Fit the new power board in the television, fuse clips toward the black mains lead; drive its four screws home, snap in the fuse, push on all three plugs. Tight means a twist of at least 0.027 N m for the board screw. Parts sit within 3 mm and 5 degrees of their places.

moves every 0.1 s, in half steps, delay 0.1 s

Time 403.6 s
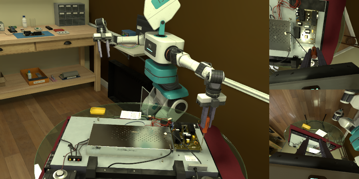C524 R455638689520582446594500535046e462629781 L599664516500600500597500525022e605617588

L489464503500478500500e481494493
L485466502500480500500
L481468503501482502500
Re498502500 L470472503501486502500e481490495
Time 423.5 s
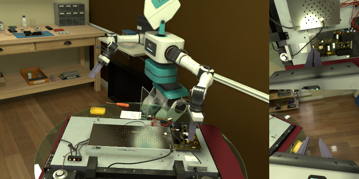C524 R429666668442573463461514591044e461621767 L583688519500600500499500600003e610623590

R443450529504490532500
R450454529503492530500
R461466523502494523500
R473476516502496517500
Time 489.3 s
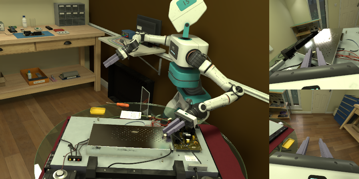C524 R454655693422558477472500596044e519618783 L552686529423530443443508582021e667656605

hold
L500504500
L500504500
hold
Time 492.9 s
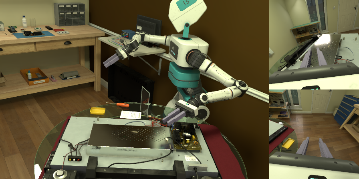C524 R454655693422558477472500596044e519618783 L549670531420529447446507584024e670646601

L472476528500516506500e499478487
L469470533502518509500e500472485
L468464535501518513500e500472485
L467456535500518516500e498468483
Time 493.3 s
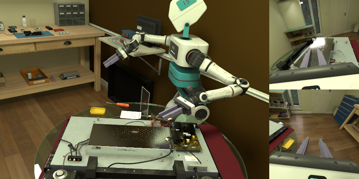C524 R454655693422558477472500596044e519618783 L543664538413524457457503590024e669641598

L467452535502518517500e495466480
L469446532501516519500
L471440526500512523500e491464479
L472440520500508523500e489464479
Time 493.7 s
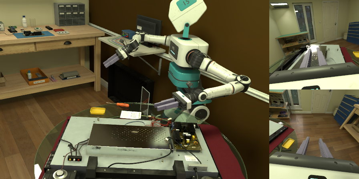C524 R454655693422558477472500596044e519618783 L536652545406512469468497595024e668633593

L477440509502502523500e487464478
L482444498504498524500e483464477
L487450486505492522500e481462477
L492460473506486518500e477464476
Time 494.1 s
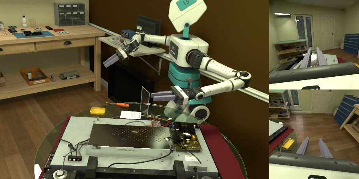C524 R454654693422558477472500596044e519618783 L531639546405495469470490595024e664624589

L497470462504480516500e479472478
Re502498500 L501484453505474512500e475474477
Re500498502 L507500448509470506500e472472479
L514516446510468500500e474478481
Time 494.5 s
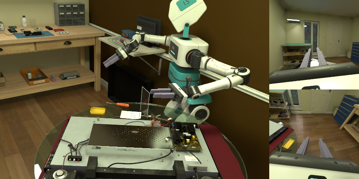C524 R454655693422558477472500596044e519618783 L531634537412488454456482588024e659618584

L520530443512466495500e474476481
L526544447511466488500
L531554452512466484500
L533564461513466481500
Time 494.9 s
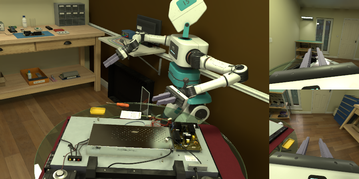C524 R454654693422558477472500596044e519618783 L535642525426497433435479573024e653614580

L534566469514470477500
L539568477513472474500
L541566484512474476500
L538562489512478476500
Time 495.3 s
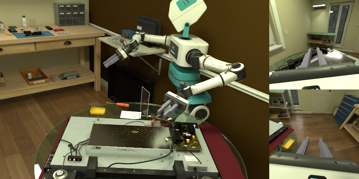C524 R454655693422558477472500596044e519618783 L543656519444516419417486554024e648611577

L534554494512482478500
L531546500509486480500
L527538500508490484500
L520528501507492489500
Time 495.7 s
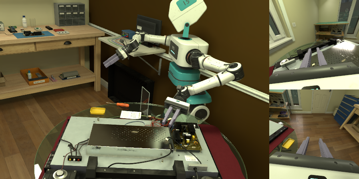C524 R454655693422558477472500596044e519617783 L551668518458530414410497543024e645611575

L512516501504494493500
hold
L500502500
hold
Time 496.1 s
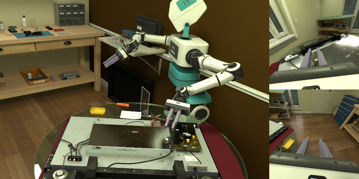C524 R454655693422558477472500596044e519617783 L553671518463534414408500540024e644611575

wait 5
L500510500503500503497
L500524502506498508500
L500532502509496513500
L502534500511496513500
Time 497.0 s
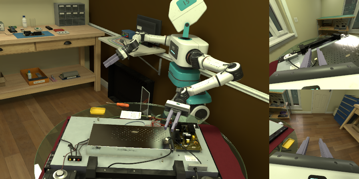C524 R454655693422558477472500596044e519618783 L553675518462535415408495539024e643612574

L500534500511496513500
L500534500512496511500
L500526500508498508500
L502520500504498507500
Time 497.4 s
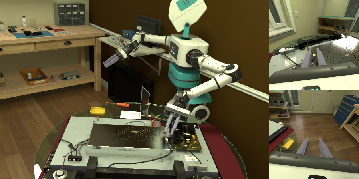C524 R454655693422558477472500596044e519618783 L553682518461539416408483535021e641613574

hold
L500504500502500500500
hold
hold
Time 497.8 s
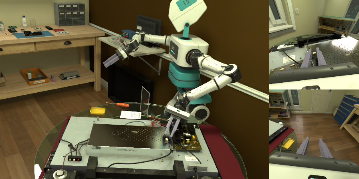C524 R454655693422558477472500596044e519618783 L553684518460539417408480534021e641613573

hold
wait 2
L498504500
L498510500
L498512500
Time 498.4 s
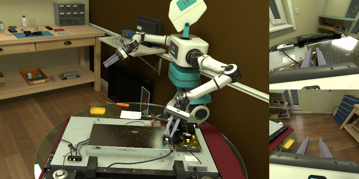C524 R454655693422558477472500596044e519618783 L553685518460539417408480534021e640613573

L500510500
L500506500
hold
hold
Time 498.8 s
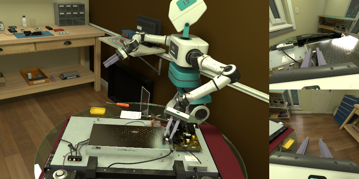C524 R454655693422558477472500596044e519618783 L553686518460539417408480534021e639614573

hold
hold
hold
L500500500500500500479
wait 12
L500484500
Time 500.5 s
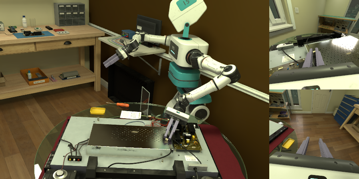C524 R454655693422558477472500596044e519618783 L553686518460539417408480534013e639614573

L502470499502500500500e524496510
L511468499509500496500
L519478497518500492500
L526492496528500488500
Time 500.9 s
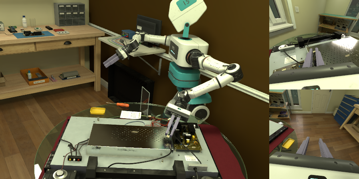C524 R454655693422558477472500596044e519618783 L555680518462547420408481533013e645611576

L530504497530500487500
L530508497532500487500
L532508498532500487500
L532508498532500487500
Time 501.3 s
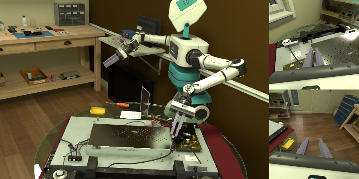C524 R454655693422558477472500596044e519618783 L562682517468568434406483528013e649604579

L532508498533500485500e500476506
L531510500533500485500e496486501
L531510501532500487500
L532508502532500487500
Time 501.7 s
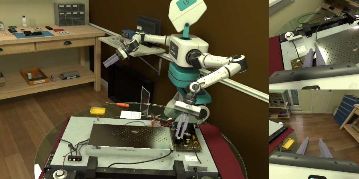C524 R454654693422558477472500596044e519617783 L569683516476584452404486524013e649600580

L531506501533500485500
L531506501533500485500
L532506502533500485500
L532506502532502487500
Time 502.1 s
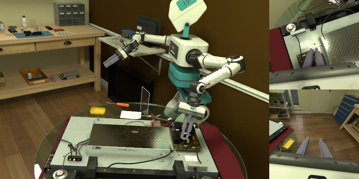C524 R454655693422558477472500596044e519618783 L576684517485596475403491521013e645602577

L533506500532500487500
L533504500533500485500
L533502500533500485500
L533502500531500485500
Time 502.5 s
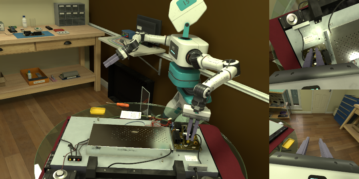C524 R454655693422558477472500596044e519618783 L583685517495600500402495520013e636608572

L531506500530500487500
L527520500525500490500
L520532501517500490500
L510532500508500494500
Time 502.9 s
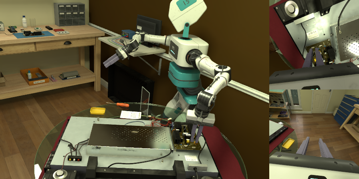C524 R454655693422558477472500596044e519617783 L589689517503598519402499520013e624615569

L504528501
L502516499
L500504498
hold
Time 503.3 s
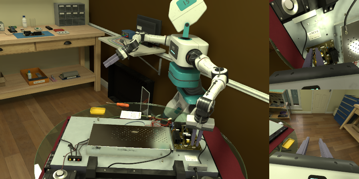C524 R454655693422558477472500596044e519617783 L589693517504598520402500520013e623617568

hold
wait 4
L500506500503498497500
L500514500505498495500
L500516500
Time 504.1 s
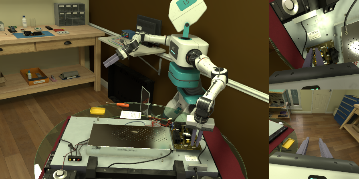C524 R454654693422558477472500596044e519617783 L589694517505598521402501519013e620619568

L502512500
L502508500
L500508500
hold
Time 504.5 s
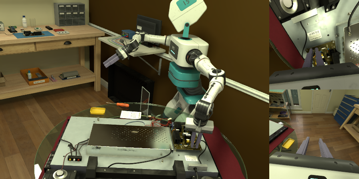C524 R454655693422558477472500596044e519617783 L589696517506597522402501519013e620619568

hold
hold
L499500498
L499500496
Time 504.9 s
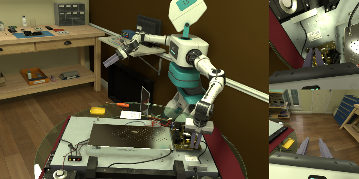C524 R454655693422558477472500596044e519617783 L589697517506597522402501519013e619620568

L499502496
L499504496
L499508496
L501508496
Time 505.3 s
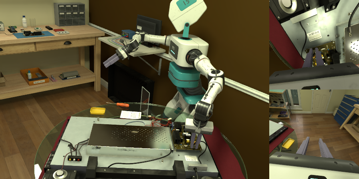C524 R454655693422558477472501596044e519617783 L589697517506597523402501519013e618620568

L501508496
L501510496
hold
hold
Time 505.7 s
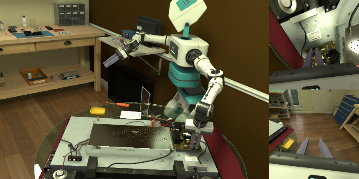C524 R454655693422558477472501596044e519617783 L589697517505597523402501519013e618620568

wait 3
L501504496
L502498499
L502492499498496500500
L502488500500492500500
L502486500500486500500
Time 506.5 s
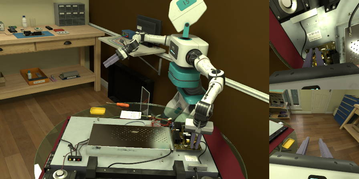C524 R454655693422558477472500596044e519618783 L589696517505597523401501517013e620619568

L502490500500482500500
L502494500500484502500
L500496500500488502500
L500498500500494500500
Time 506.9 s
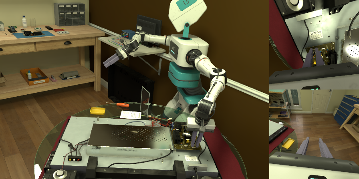C524 R454654693422558477472500596044e519617783 L590694517502597523400500505013e622618568

L500500500
hold
hold
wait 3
L500502498494500499500
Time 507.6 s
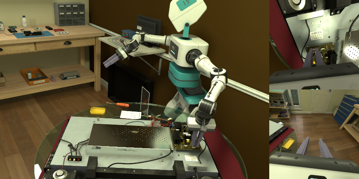C524 R454655693422558477472500596044e519617783 L589694517501597523400500504013e622618568

L500506500490498500500
L501506502492498500500
L502506500496500501500
L500508500
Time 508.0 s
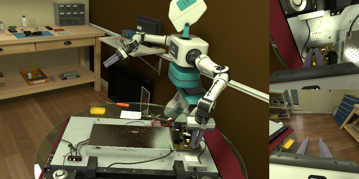C524 R454655693422558477472500596044e519617783 L590695517501599517400501503013e626614569

L500506500
hold
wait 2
L499502498
L499502496
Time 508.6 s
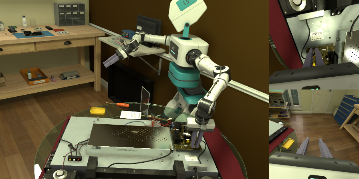C524 R454655693422558477472500596044e519617783 L590696517501599517400501503013e626614569

L499504498
L499506498
L500508498
L500508498
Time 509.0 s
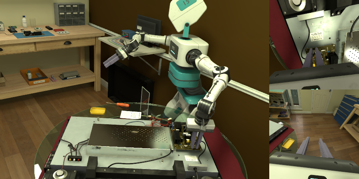C524 R454655693422558477472501596044e519617783 L589697517501598517400501503013e625615569

L500508498
L500512498
hold
hold
hold
